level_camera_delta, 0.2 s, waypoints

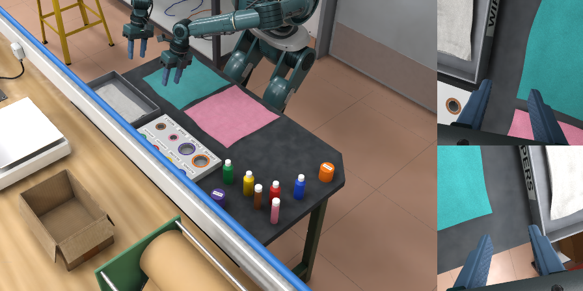R -332 1104 1610, -17 95 -26, -72 -30 -62, 44. L -189 1106 1446, -28 95 -13, 73 30 62, 44. Base. Camera 1212, -1 71 71, 100 1 0

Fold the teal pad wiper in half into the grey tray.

R529504514506500494506 L529505514506500492506 B500500500
